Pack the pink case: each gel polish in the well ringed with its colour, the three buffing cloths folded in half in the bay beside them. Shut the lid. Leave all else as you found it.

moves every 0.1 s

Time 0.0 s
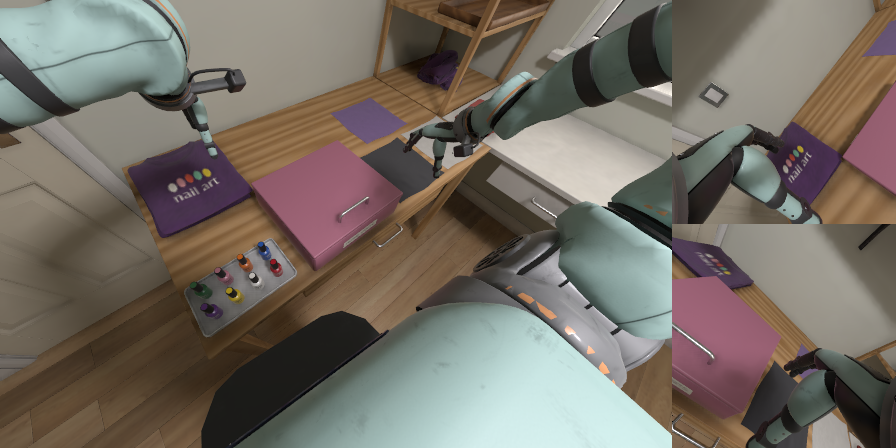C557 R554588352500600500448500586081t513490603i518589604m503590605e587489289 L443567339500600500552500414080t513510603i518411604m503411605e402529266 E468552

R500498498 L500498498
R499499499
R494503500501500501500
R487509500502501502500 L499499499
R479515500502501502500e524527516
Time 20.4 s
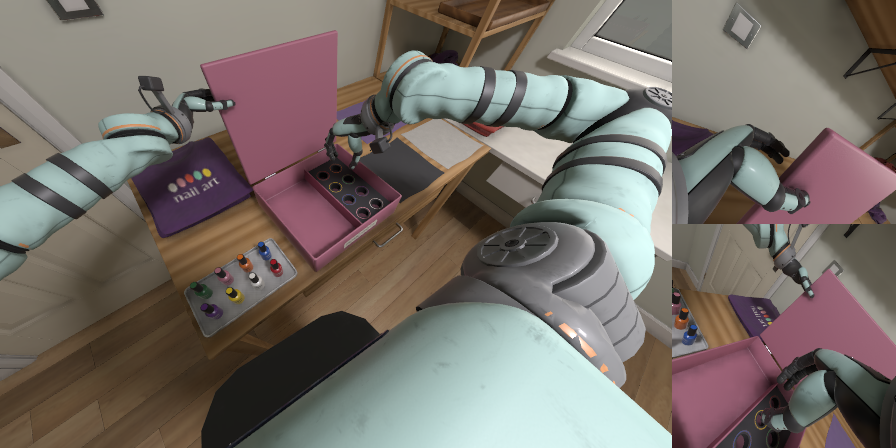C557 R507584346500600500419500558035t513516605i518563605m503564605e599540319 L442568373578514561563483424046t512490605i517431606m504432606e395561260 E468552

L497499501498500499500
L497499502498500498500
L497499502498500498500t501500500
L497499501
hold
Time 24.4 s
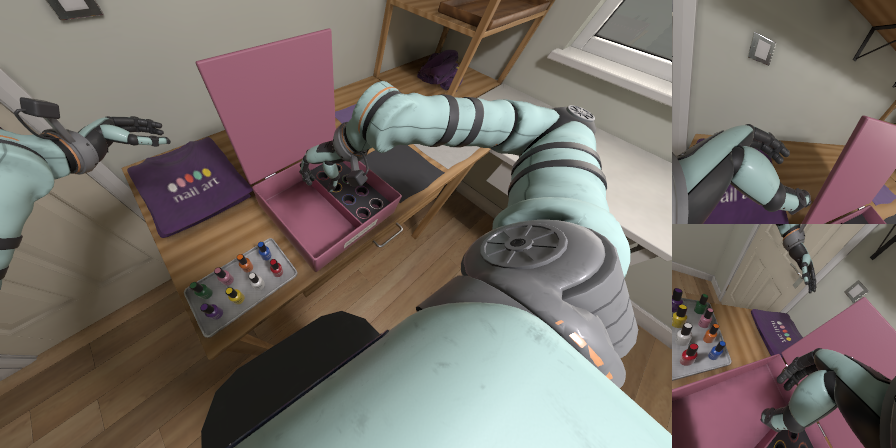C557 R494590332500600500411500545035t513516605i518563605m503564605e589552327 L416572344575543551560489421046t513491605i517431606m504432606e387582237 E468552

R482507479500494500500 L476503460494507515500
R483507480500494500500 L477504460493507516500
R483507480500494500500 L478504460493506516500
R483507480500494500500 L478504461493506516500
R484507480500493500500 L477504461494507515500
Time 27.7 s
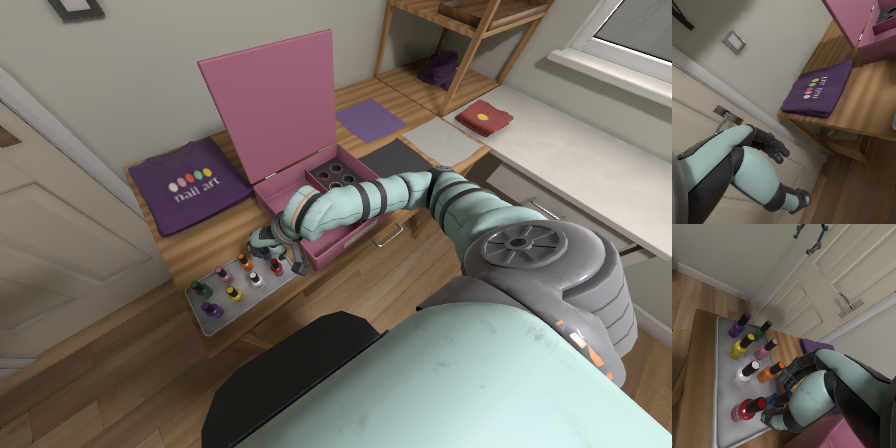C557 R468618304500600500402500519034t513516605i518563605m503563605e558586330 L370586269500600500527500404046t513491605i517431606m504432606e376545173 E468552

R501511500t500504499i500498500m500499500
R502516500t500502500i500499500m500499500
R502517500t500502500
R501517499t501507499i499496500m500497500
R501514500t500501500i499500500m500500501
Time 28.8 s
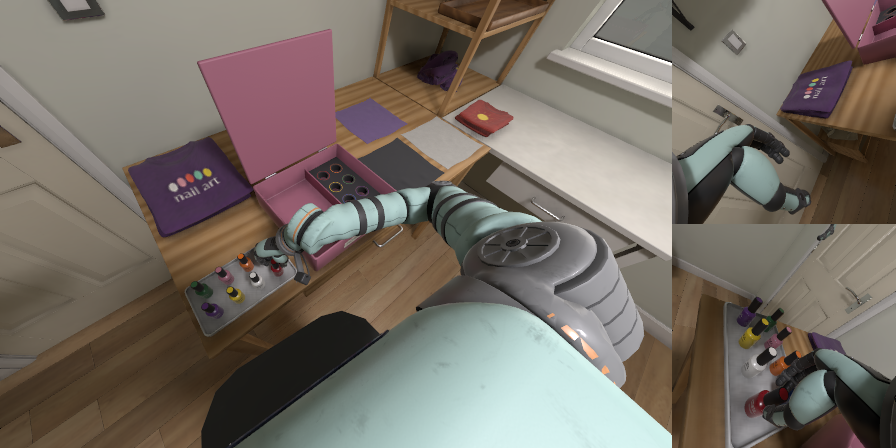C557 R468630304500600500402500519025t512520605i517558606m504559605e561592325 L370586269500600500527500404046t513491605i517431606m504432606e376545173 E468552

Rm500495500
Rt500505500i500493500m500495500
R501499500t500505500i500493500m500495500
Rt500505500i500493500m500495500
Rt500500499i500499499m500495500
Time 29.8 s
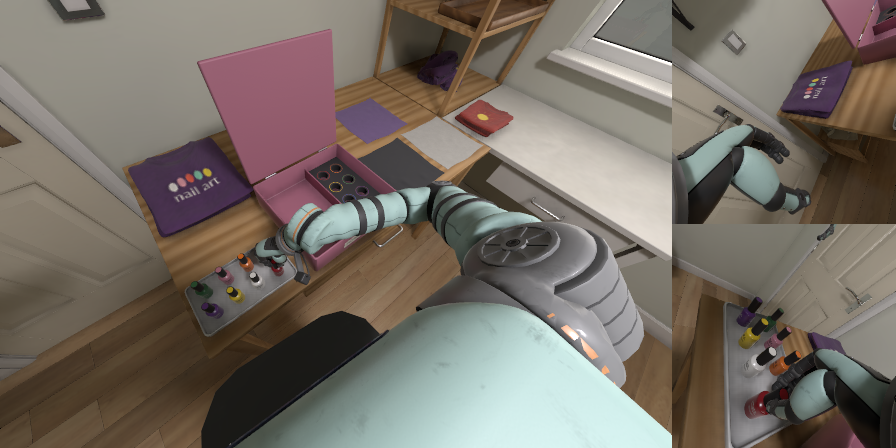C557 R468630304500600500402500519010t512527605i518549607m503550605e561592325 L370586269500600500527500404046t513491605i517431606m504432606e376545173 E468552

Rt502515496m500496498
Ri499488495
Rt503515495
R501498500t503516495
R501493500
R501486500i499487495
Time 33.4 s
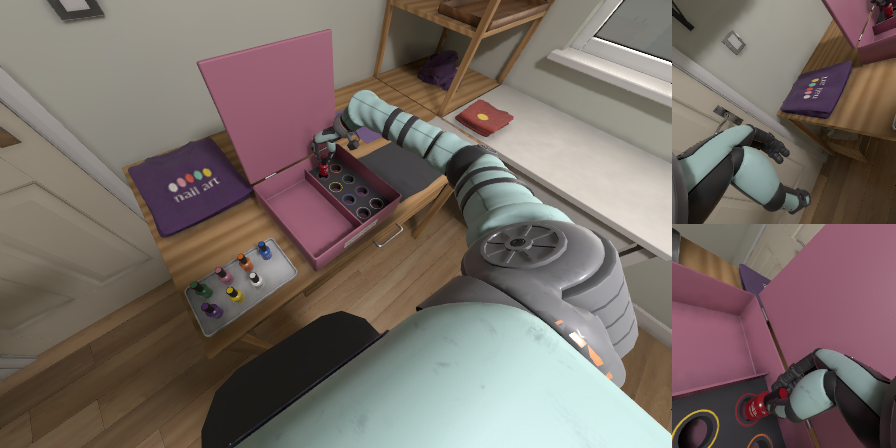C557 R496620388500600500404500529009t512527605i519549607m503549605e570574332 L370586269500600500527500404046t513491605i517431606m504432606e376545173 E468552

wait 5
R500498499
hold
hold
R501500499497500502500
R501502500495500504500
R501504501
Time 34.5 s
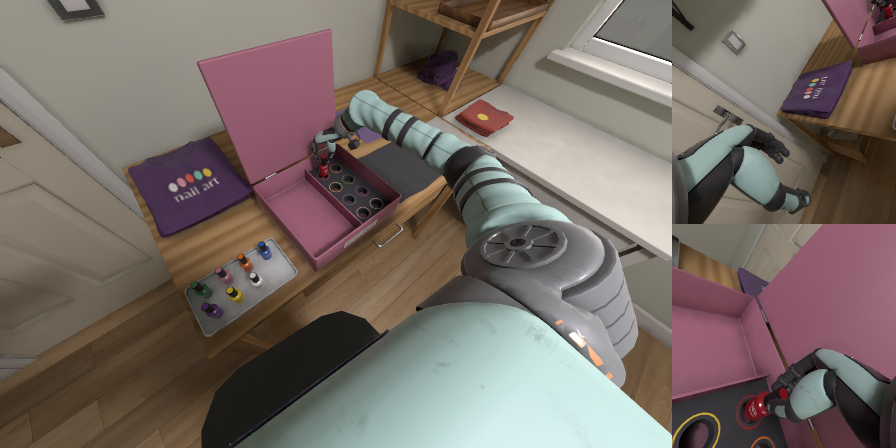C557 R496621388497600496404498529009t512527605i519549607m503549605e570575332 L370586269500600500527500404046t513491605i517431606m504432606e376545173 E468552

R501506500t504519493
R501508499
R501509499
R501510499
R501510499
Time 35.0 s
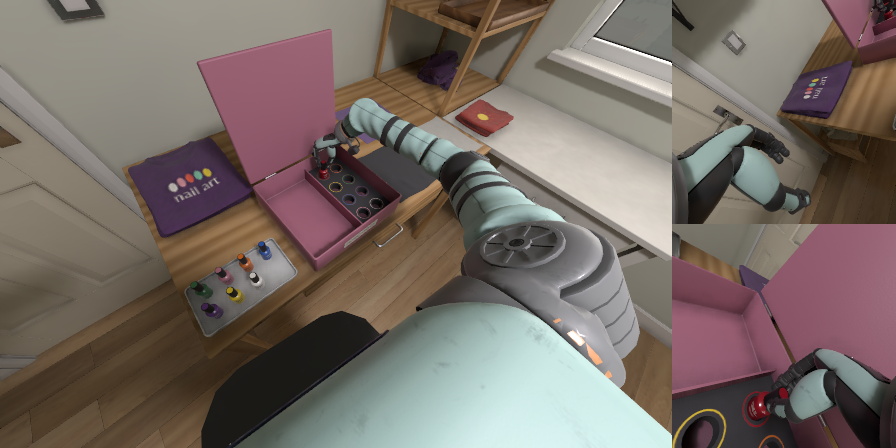C557 R496626388496600495404498529009t513527605i519549607m503549605e568578331 L370586269500600500527500404046t513491605i517431606m504432606e376545173 E468552

R501508499
R501506499t502514496i498488496m501496499
R500503499t501505499i499496499m500499500
Rt500499500i501500500m500501500
Rt500499500i501501500
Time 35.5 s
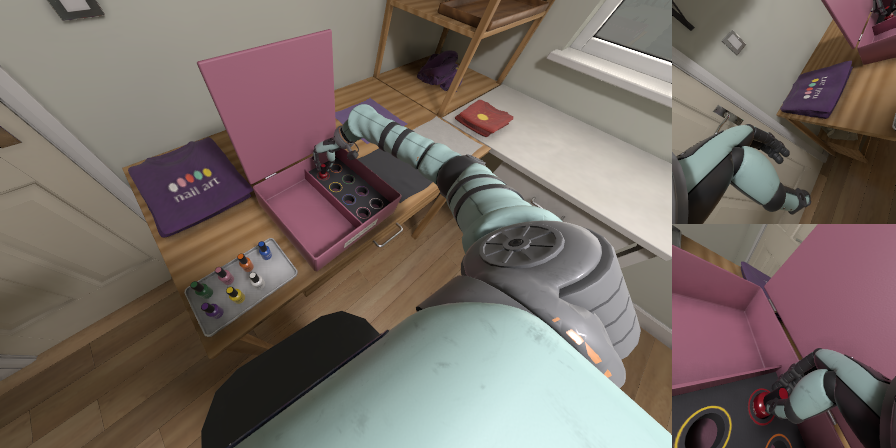C557 R496630388496600495404498529012t513526605i518550607m503550605e567579331 L370586269500600500527500404046t513491605i517431606m504432606e376545173 E468552

Rt500499500i500502500m500502500
Rt500498500i500502500m500503500
Rt500495499i500507499m500506500
Rt500492499i499510499m500509500
Rt500495500i499508499m500506500
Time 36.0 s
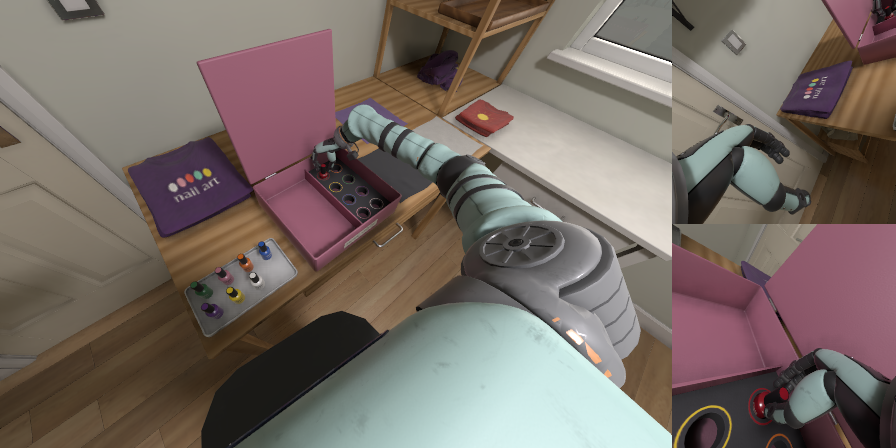C557 R496630388497600495404498529024t512521605i519557606m503557605e567579330 L370586269500600500527500404046t513491605i517431606m504432606e376545173 E468552

Rt500498500i499503499
hold
hold
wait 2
R501492499
R501484499
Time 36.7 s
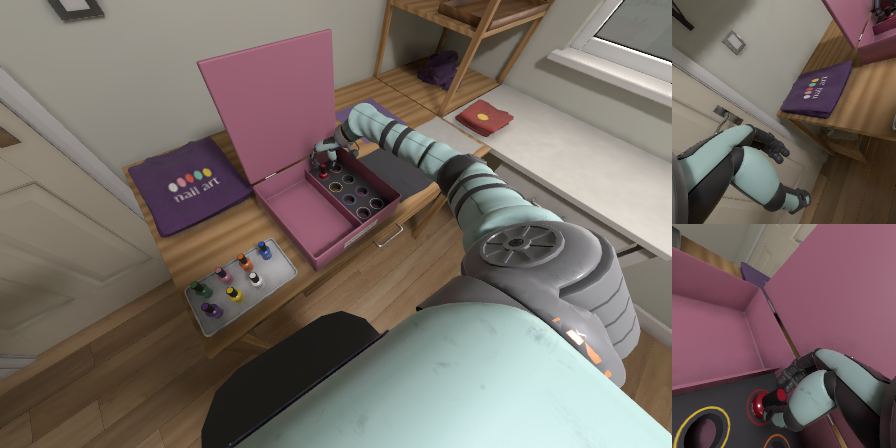C557 R496628388497600496404498529029t512518605i518560605m503560605e568579331 L370586269500600500527500404046t513491605i517431606m504432606e376545173 E468552

R501477499
R500471498
R496465492
R491464483t500498500i500502500m500503500
R485474472i500503500
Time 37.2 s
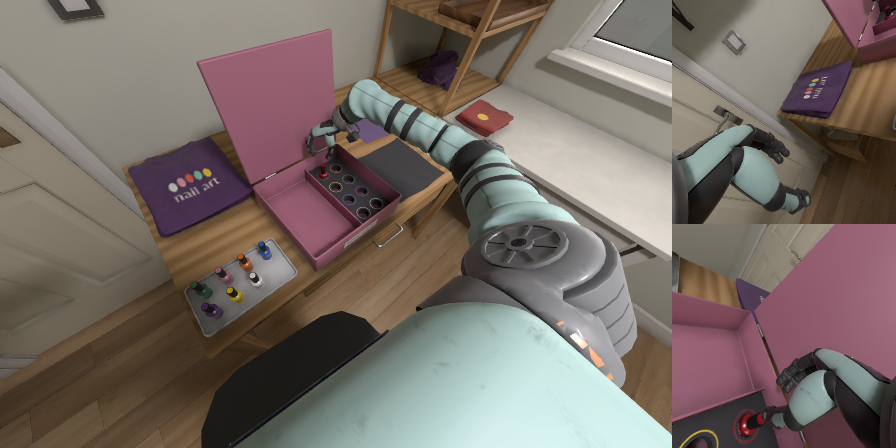C557 R493612383497600496404498529031t512518605i518561605m503561605e572571332 L370586269500600500527500404046t513491605i517431606m504432606e376545173 E468552

R480487464500498500500
R478495461
R477497461500498500500
R478498461500498500500
R478499460500498500500
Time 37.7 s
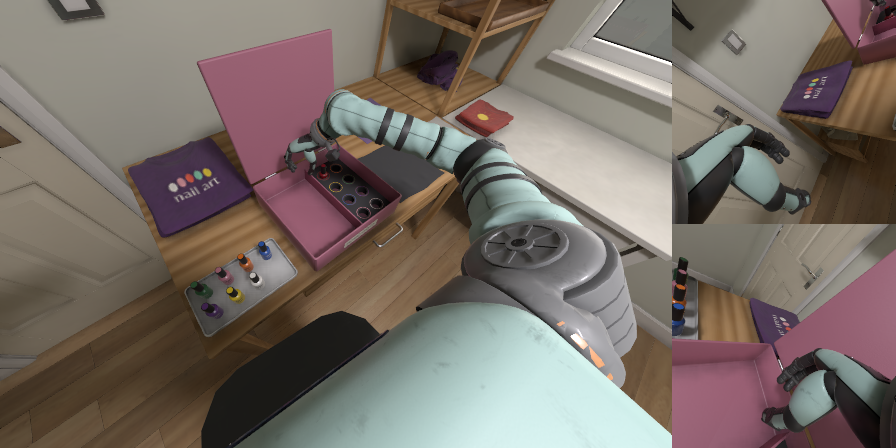C557 R480610362498600497403498526033t512517605i518563605m503562605e573571332 L370586269500600500527500404046t513491605i517431606m504432606e376545173 E468552

R478499460
R478499460501499499500
R477499460501498499500
R478498461
R478498460500498500500e478511501
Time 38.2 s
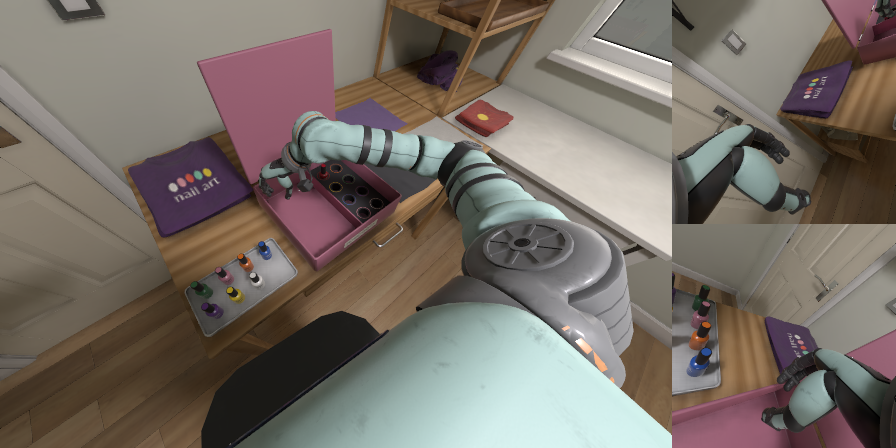C557 R467610340499600498403499523033t512517605i518563605m503562605e565574334 L370586269500600500527500404046t513491605i517431606m504432606e376545173 E468552

R478499460
R478499461500498500500
R478499461
R478498460501498500500
R479500460
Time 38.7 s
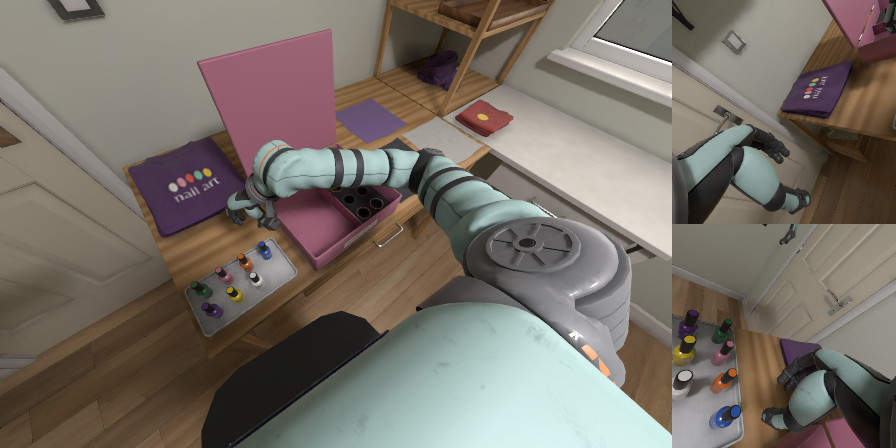C557 R454610318500600500402500520033t512517605i518563605m503562605e549579334 L370586269500600500527500404046t513491605i517431606m504432606e376545173 E468552

R480508464500499500500
R483517469500499500500
R490525480500499500500
R497529491
R501527497
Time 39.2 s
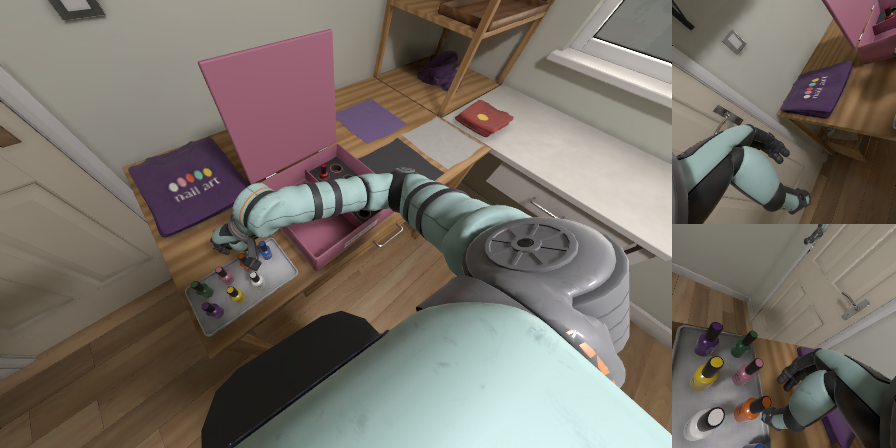C557 R447623307500600500402500519033t512517605i518563605m503562605e540587329 L370586269500600500527500404046t513491605i517431606m504432606e376545173 E468552

R502522500
R501516500
R501511500
R501505500
hold
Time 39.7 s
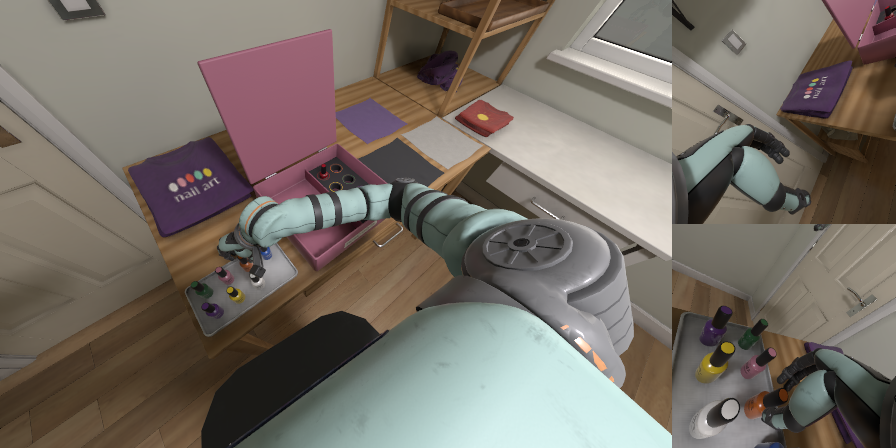C557 R447630307500600500402500519033t512517605i518563605m503562605e541592326 L370586269500600500527500404046t513491605i517431606m504432606e376545173 E468552

hold
Rt500504500i500498500m500497500
Rt500506500i500495500m500495500
Rm500495500
Rt500505500i500495500m500495500
Rt500505500i500495500m500495500
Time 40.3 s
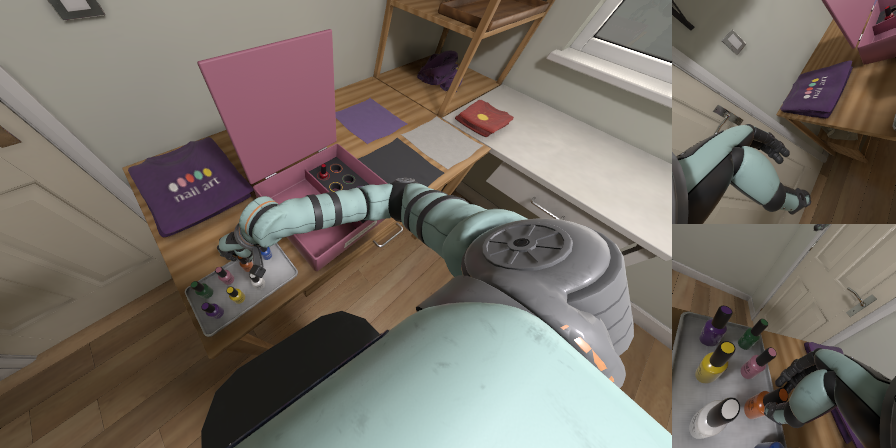C557 R447630307500600500402500519021t512523605i518557605m503556605e541592326 L370586269500600500527500404046t513491605i517431606m504432606e376545173 E468552

Ri500495500m500495500
Rt500505500i500495500m500495500
Rt500505500i500495500m500495500
Rt500500499i500495500m500495500
Rt501505498i500498499m500499499
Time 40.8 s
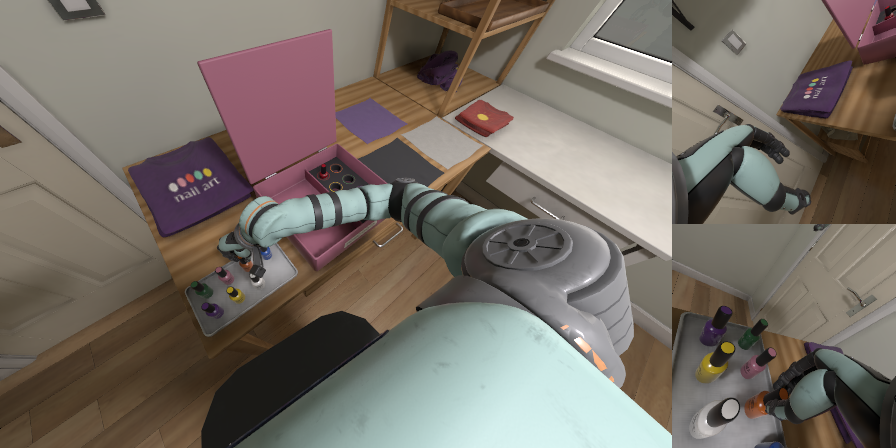C557 R447630307500600500402500519013t512525605i518551606m503550606e541592326 L370586269500600500527500404046t513491605i517431606m504432606e376545173 E468552

Rt501512496i500495498m500498498
Rt502519494i499492497m501497498
Ri499491497m501495498
Ri499490497
Rt501515495i500489496m500494497
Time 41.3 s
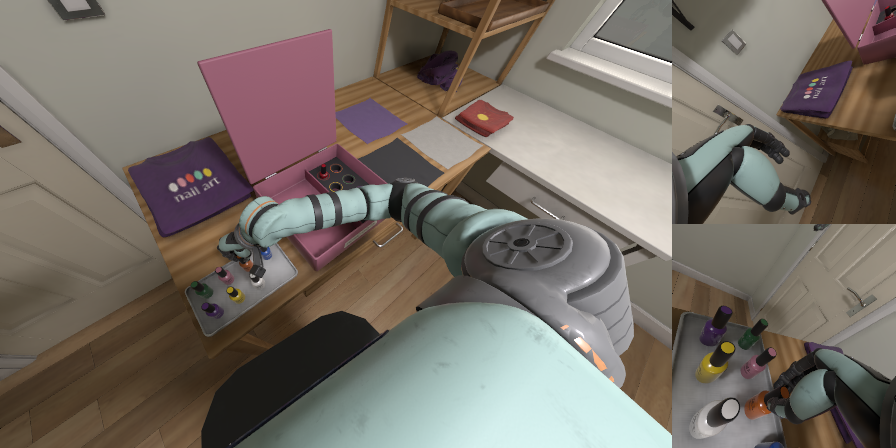C557 R447630307500600500402500519010t513529604i517552605m504551605e541592326 L370586269500600500527500404046t513491605i517431606m504432606e376545173 E468552

hold
hold
hold
hold
R502499500
hold
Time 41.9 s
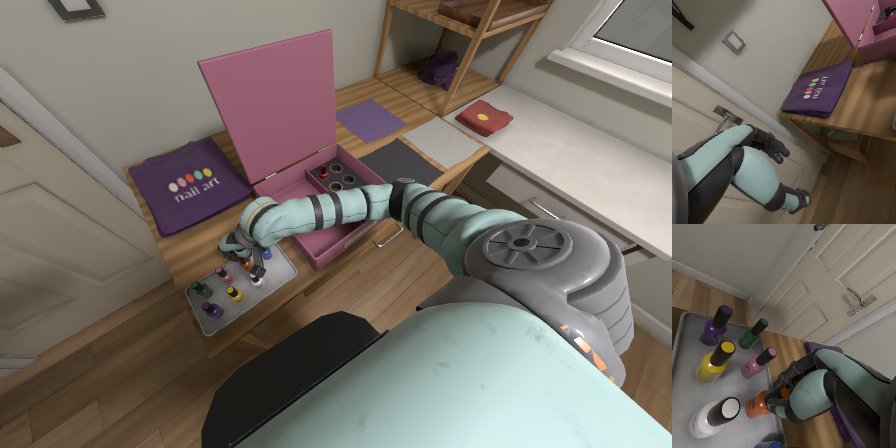C557 R447630307500600500402500519010t512528604i519551605m503551605e541592326 L370586269500600500527500404046t513491605i517431606m504432606e376545173 E468552

hold
hold
R501492500
R501484500
R501476499
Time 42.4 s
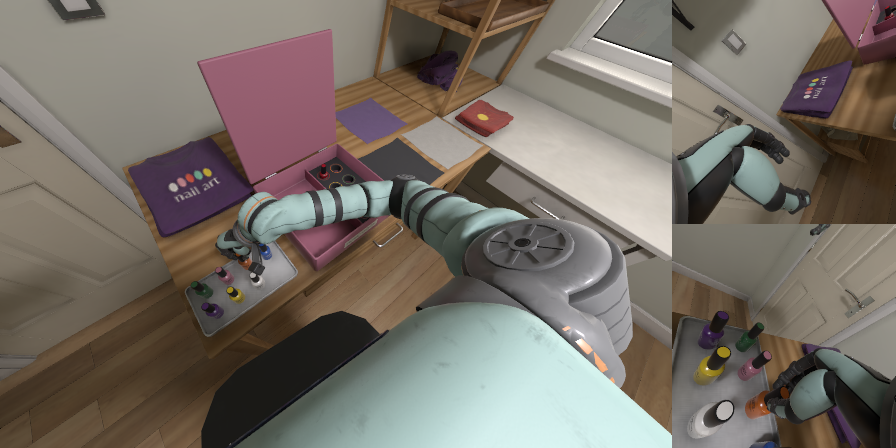C557 R447626307500600500402500519010t512528604i519551605m503551605e541591327 L370586269500600500527500404046t513491605i517431606m504432606e376545173 E468552

R501470499
R502462500
R503457502
R507459509
R513465519
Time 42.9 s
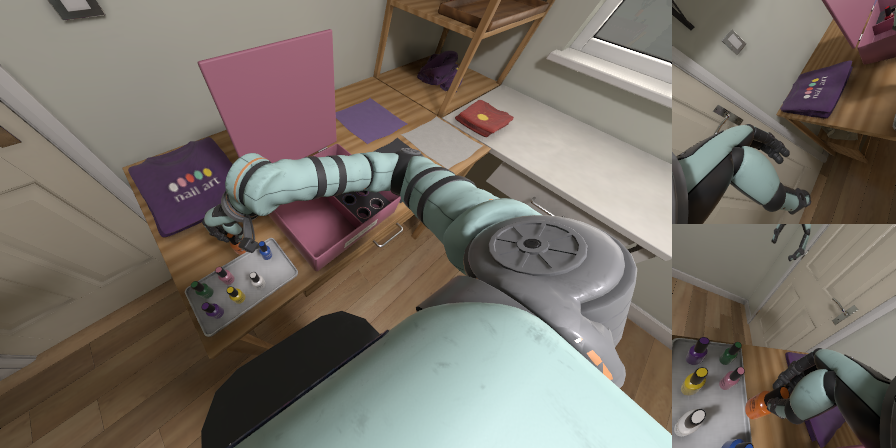C557 R450605310500600500402500519010t512528604i519551605m503551605e539579334 L370586269500600500527500404046t513491605i517431606m504432606e376545173 E468552

R520478528500501500500t503516494e522485508
R524491534500503500500e530493504
R526497537500503500500e533495502
R526499538500502500500e532495500
R526499538500502500500e530494499
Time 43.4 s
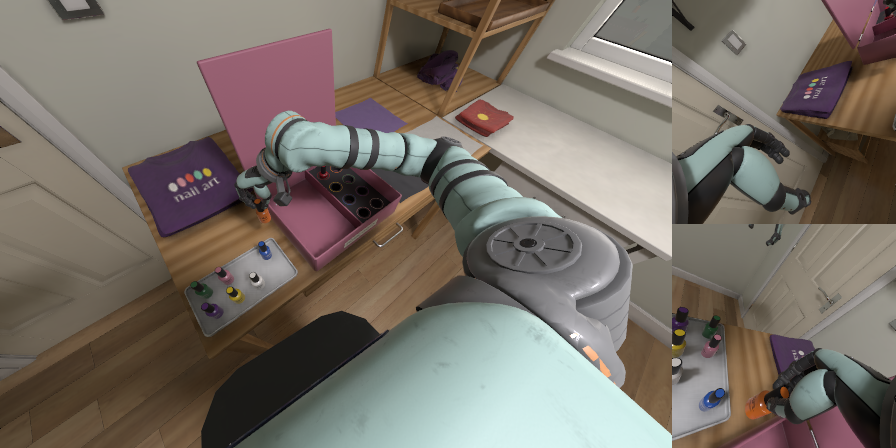C557 R462602330500600499403500523010t513529604i519551605m503551605e555573336 L370586269500600500527500404046t513491605i517431606m504432606e376545173 E468552

R526499537501502499500e528494498
R526499537501502499500
R525498538500503500500
R525498538
R526499537500502500500
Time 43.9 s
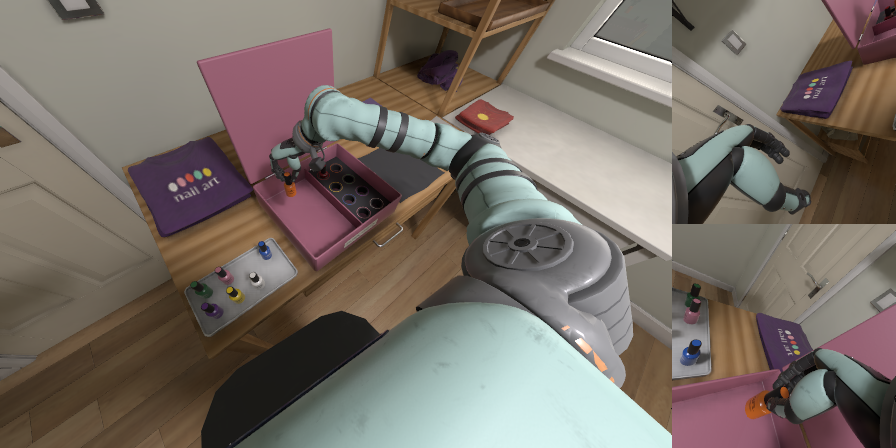C557 R476601351500600499404500527010t513529604i519551605m503551605e569569334 L370586269500600500527500404046t513491605i517431606m504432606e376545173 E468552

R526499537501503500500
R525499537
R525498538501502500500
R525499537500503500500
R526499537
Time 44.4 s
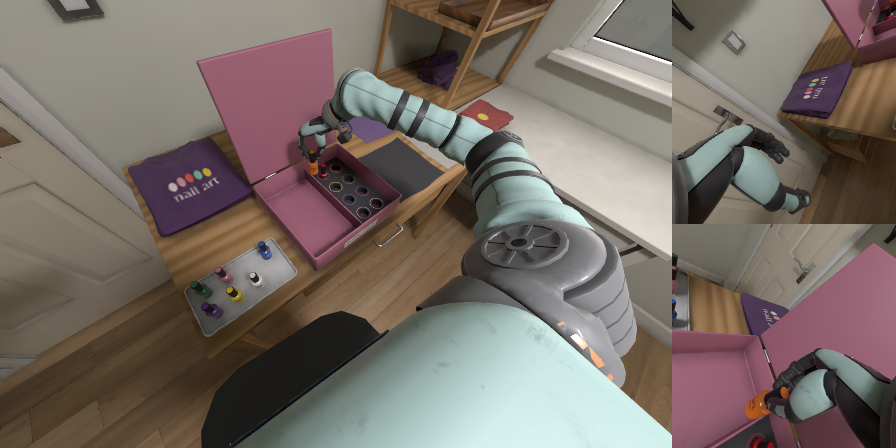C557 R490602372500600499405500531010t513529604i519551605m503551605e576566332 L370586269500600500527500404046t513491605i517431606m504432606e376545173 E468552

R525498537501502499500
R525498537501503500500
R525500536500503500500
R524506535
R521513532501502500500
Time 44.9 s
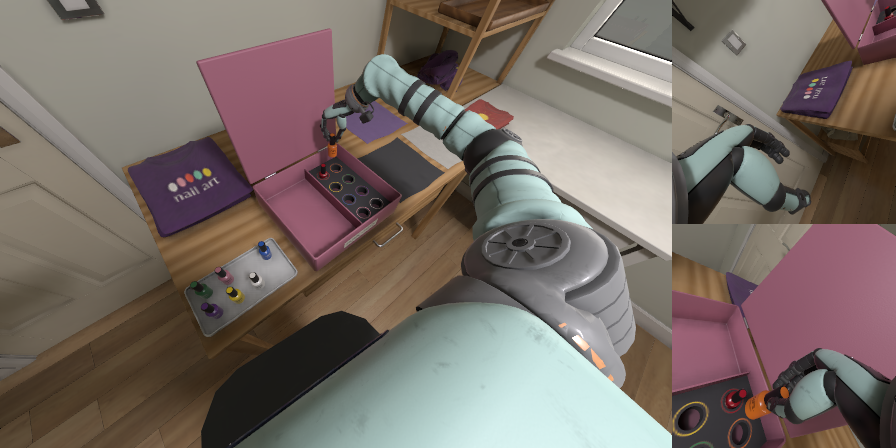C557 R503604392499600499406500534010t513529604i519551605m503551605e575566333 L370586269500600500527500404046t513491605i517431606m504432606e376545173 E468552

R515522522
R509527511501501499500
R504526504
R501522500
R500516499
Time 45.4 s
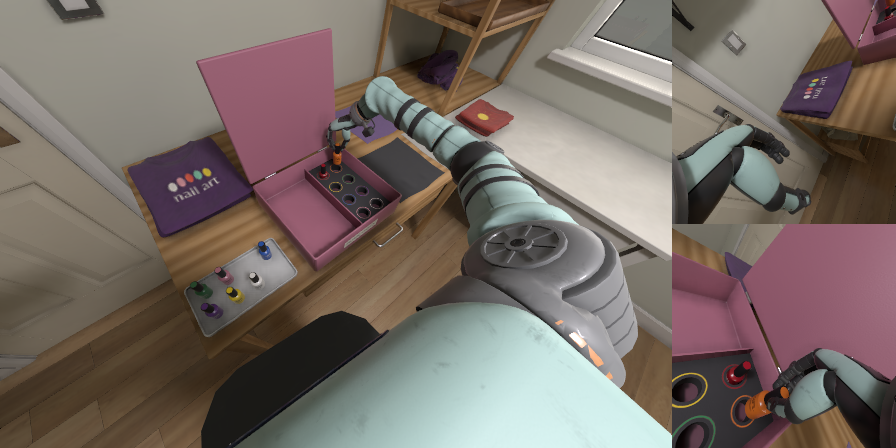C557 R507618397500600500407500536010t513529604i519551605m503551605e572572332 L370586269500600500527500404046t513491605i517431606m504432606e376544172 E468552

R500511499
R501505499
hold
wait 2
R500498499
hold
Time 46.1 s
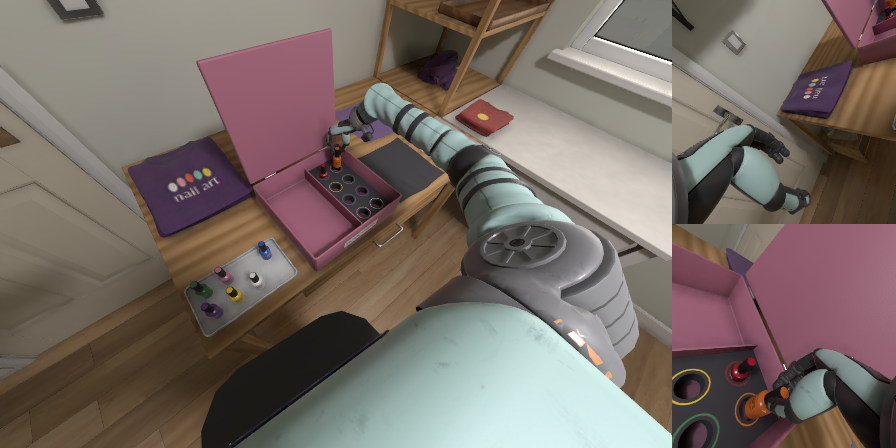C557 R507620397500600500407500536010t513529604i519551605m503551605e571574332 L370586269500600500527500404046t513491605i517431606m504432606e376544173 E468552

R499498498
hold
hold
hold
R502501499500500502500
R502503499500500504500t502515495i498489496m501495498
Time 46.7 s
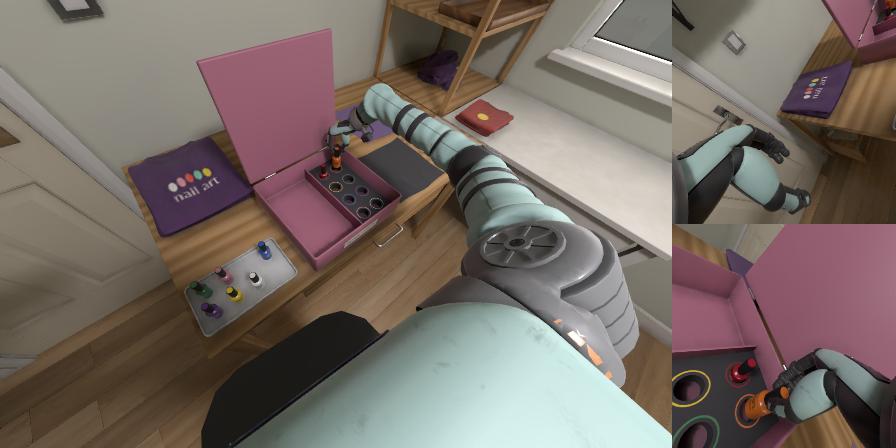C557 R507620397499600500407499536010t513529604i519551605m503551605e572574331 L370586269500600500527500404046t513491605i517431606m504432606e376544173 E468552

R501505498
R501506498
R500508499
R500510499
R501511499
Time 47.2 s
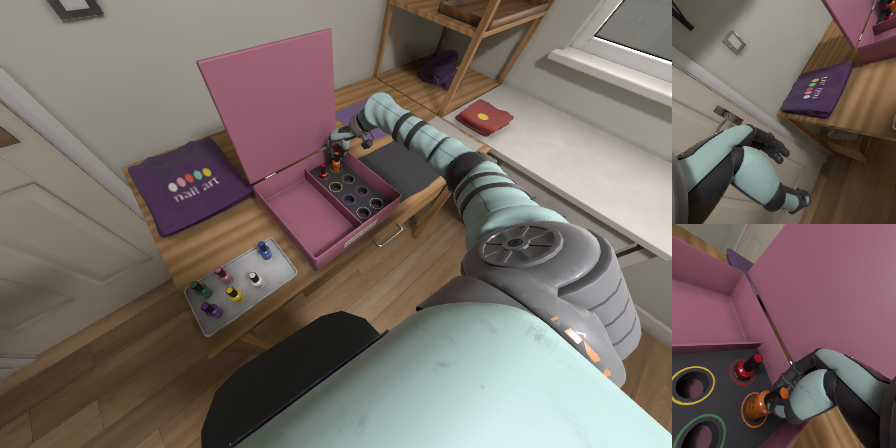C557 R507625397497600500407497536010t513528604i517551605m504551605e571577330 L370586269500600500527500404046t513491605i517431606m504432606e376544173 E468552

R501510499
R501508499
R501505499t501512496i500492497m500496499
Rt500504499i500497499m500499500
Rt500499500i500501500m500501500
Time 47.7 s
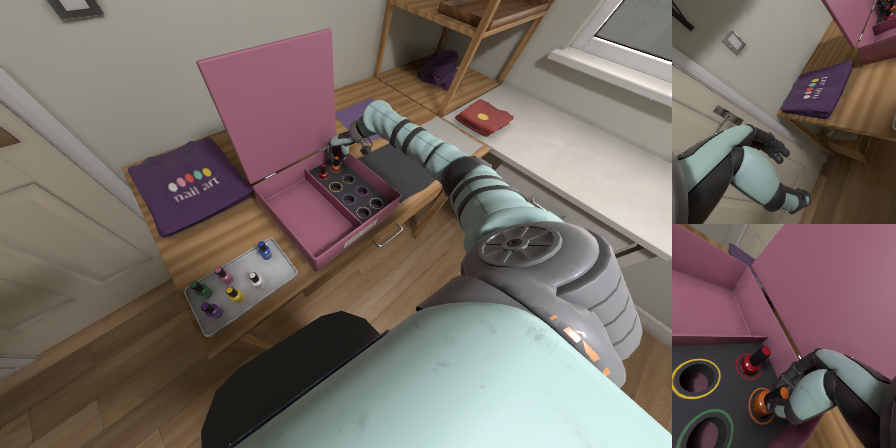C557 R507630397497600500407497536011t513528604i517551605m504551605e570579330 L370586269500600500527500404046t513491605i517431606m504432606e376544173 E468552

Rt500499500
Rt500498500i500502500m500502500
Rt500498500i500502500m500502500
Rt500494500i500506500m500506500
Ri500505500
hold
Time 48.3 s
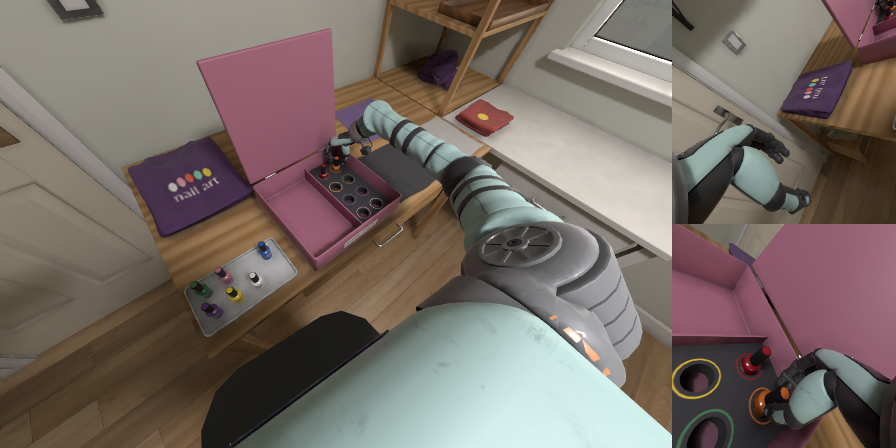C557 R507630397497600500407497536024t513521605i517558605m504558605e570579330 L370586269500600500527500404046t513491605i517431606m504432606e376545173 E468552

hold
hold
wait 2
R500492499t500499500i500501500m500501500
R500485499
R501477499
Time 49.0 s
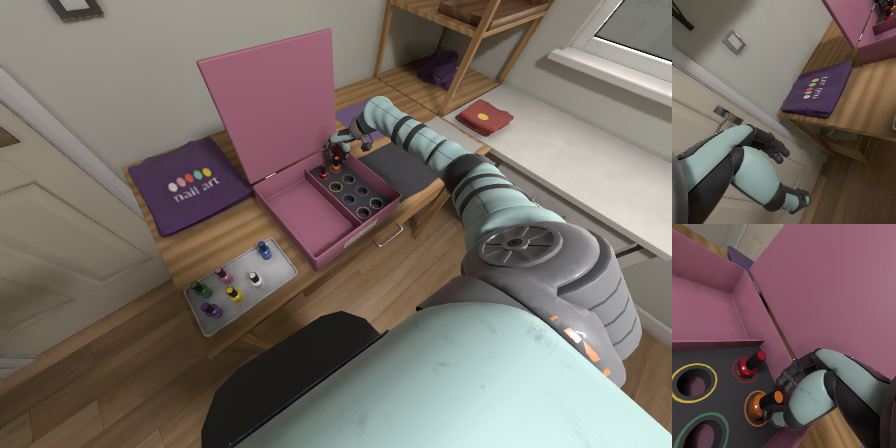C557 R507626397497600500407497536027t513520605i517559605m504559605e571578330 L370586269500600500527500404046t513491605i517431606m504432606e376544173 E468552

R500470498
R496465491
R491464482t500497500i500502500m500502500
R486474472500498500500i500503500m500503500
R482487464500496500500t500497500
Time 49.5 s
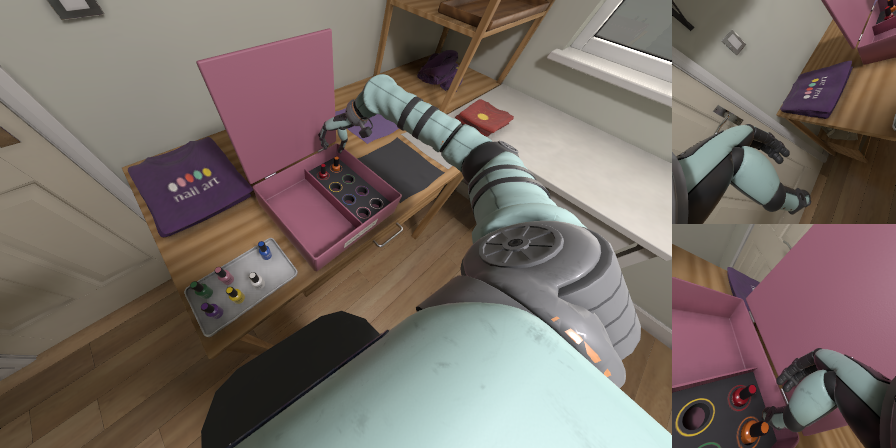C557 R502610388497600501406497534032t512517605i518562605m504562605e577571330 L370586269500600500527500404046t513491605i517431606m504432606e376544173 E468552

R479494460499496500500
R478498459499496500500
R479499459499496500500
R479499459500497500500
R478499459500497500500
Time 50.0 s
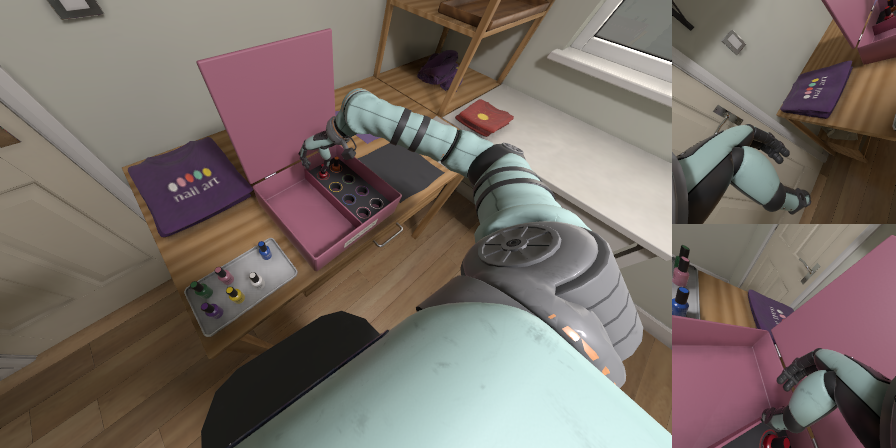C557 R489610365498600501404498528034t512516605i518562605m504562605e579571329 L370586269500600500527500404046t513491605i517431606m504432606e376545173 E468552

R478499459499496500500
R479499459499496500500
R479498459500497500500e488510501
R479499459500497500500
R479499459499497500500
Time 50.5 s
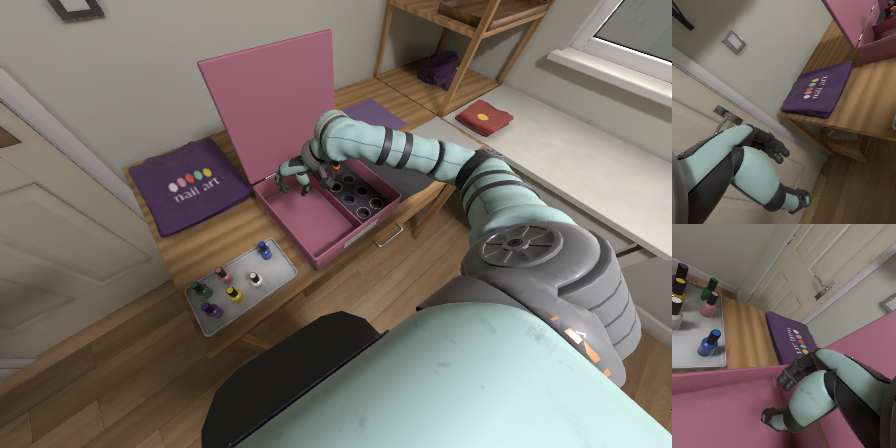C557 R477610343499600500402499522034t512516605i518562605m504562605e574575330 L370586269500600500527500404046t513491605i517431606m504432606e376545173 E468552

R479499459499497500500
R479498459500496500500
R479498460500496500500
R479499460500497500500
R479498459500497500500
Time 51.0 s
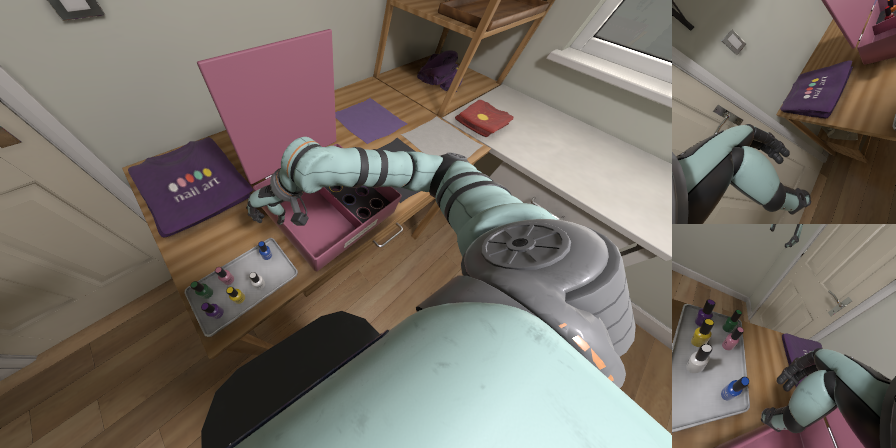C557 R465610321499600500401499516034t512516605i518562605m504562605e561580332 L370586269500600500527500404046t513491605i517431606m504432606e376545173 E468552

R479498459499497500500e467512498
R479499460499497500500
R479499460500497500500
R479498459500496500500
R480499460500496500500
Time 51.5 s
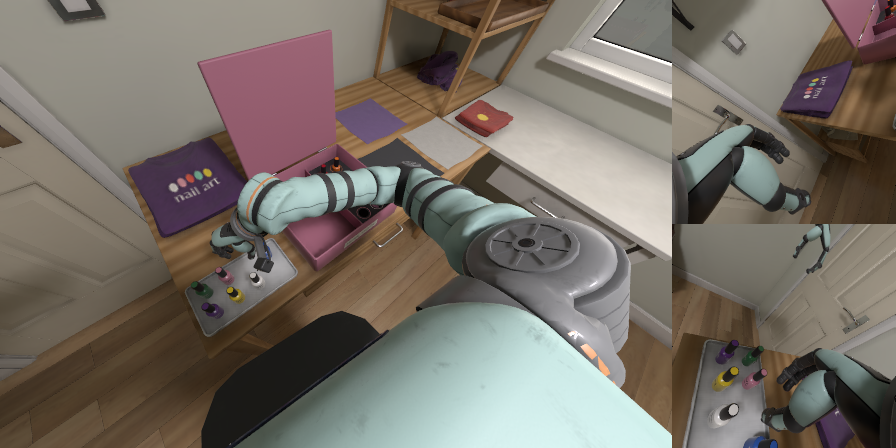C557 R452610299500600500400500510034t512516605i518562605m504562605e541585331 L370586269500600500527500404046t513491605i517431606m504432606e376545173 E468552

R481508463500497500500
R484517467500498500500
R491524479
R497529491499499501500
R501527498 L502498500
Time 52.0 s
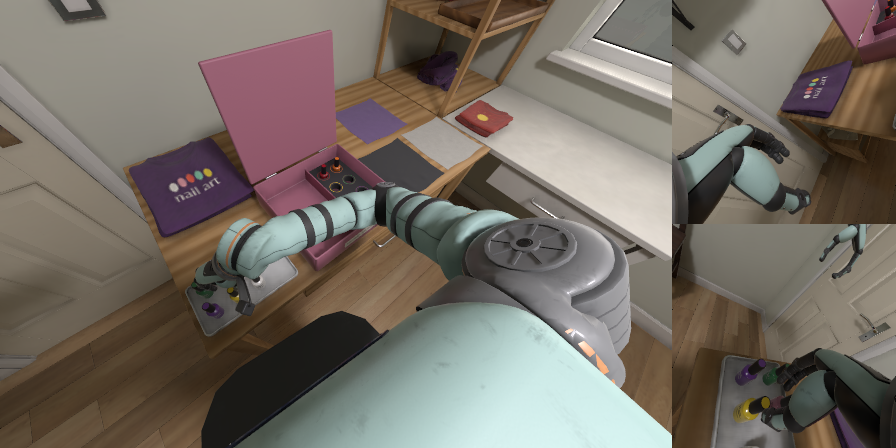C557 R446623287500600500400500507034t512516605i518562605m504562605e531593324 L370586269500600500527500404046t513491605i517431606m504432606e376545173 E468552

R502522499
R501517500
R501511500
R501505500
hold
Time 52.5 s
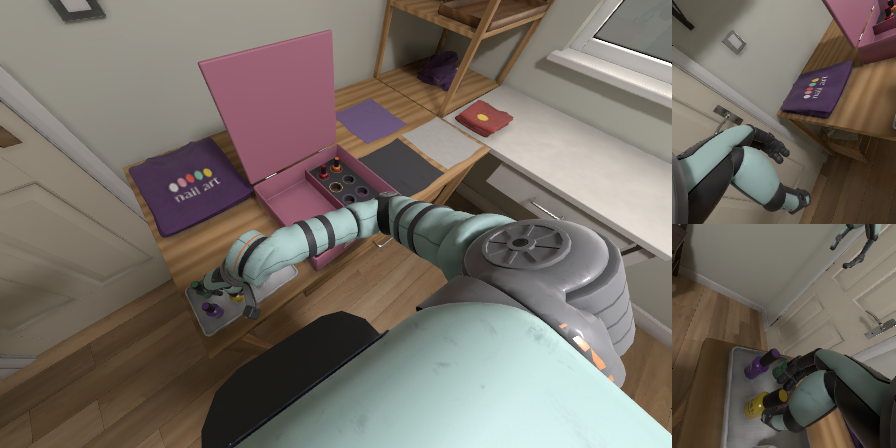C557 R446630287500600500400500507034t512516605i518562605m504562605e534597321 L370586269500600500527500404046t513491605i517431606m504432606e376545173 E468552

hold
Rt500504500i500497500m500497500
Rt500506500i500495500m500495500
Ri500495500m500495500
Rt500505500i500495500m500495500
Rt500504500i500495500m500495500
Rt500504500i500495500m500495500
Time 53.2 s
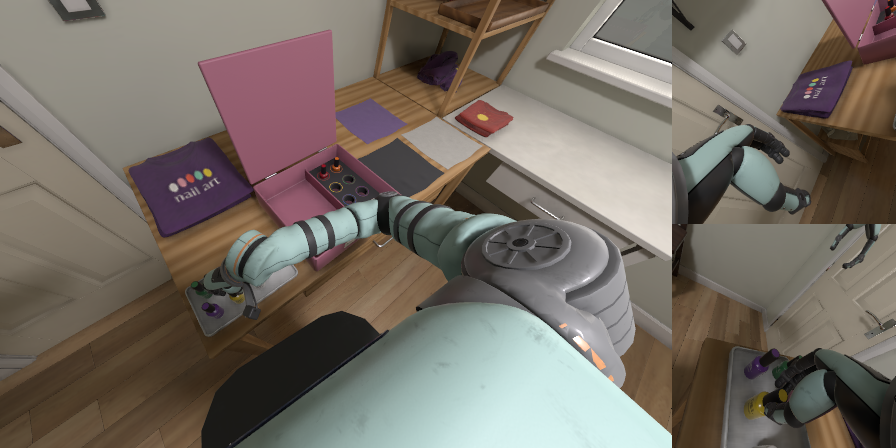C557 R446630287500600500400500507019t513523605i517555605m504555605e534597321 L370586269500600500527500404046t513491605i517431606m504432606e376545173 E468552

R502499499t500504500i500495500m500495500
Rt500505500i500494500m500495500
Rt500501500i500498500m500494500
R501499500t500504499i500497499m500499499
Rt501511496i500494497m500498498
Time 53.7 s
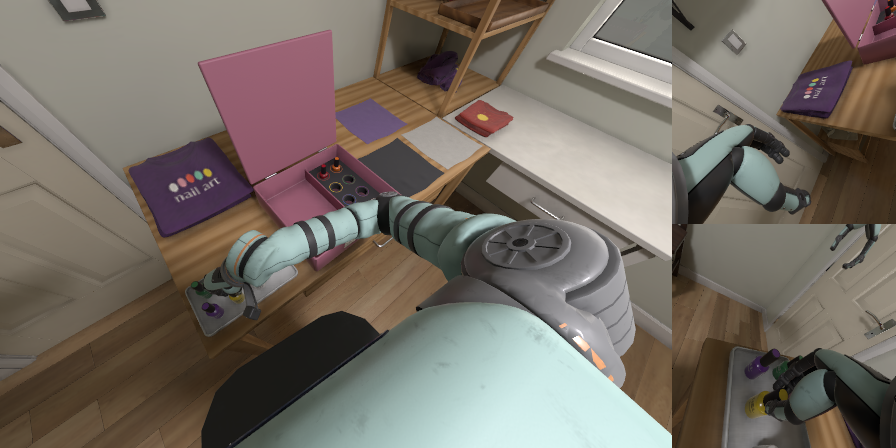C557 R446630287500600500400500507013t513525605i518551606m504550606e534597321 L370586269500600500527500404046t513491605i517431606m504432606e376545173 E468552

Rt502517494i500491496m500497497
Rt502517494i499490496m500495497
Rt501515495m500494498
Ri499489496
hold
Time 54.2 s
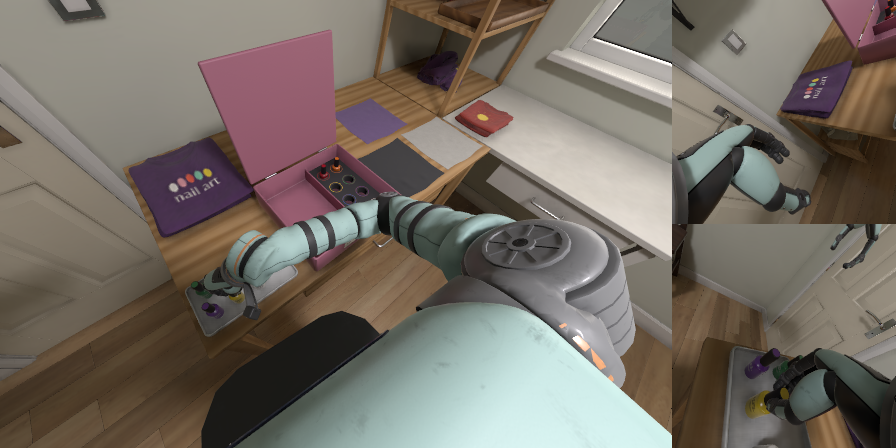C557 R446630287500600500400500507010t513528604i517550605m503550605e534597321 L370586269500600500527500404046t513491605i517431606m504432606e376545173 E468552

hold
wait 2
R502498500
hold
R502499500
hold
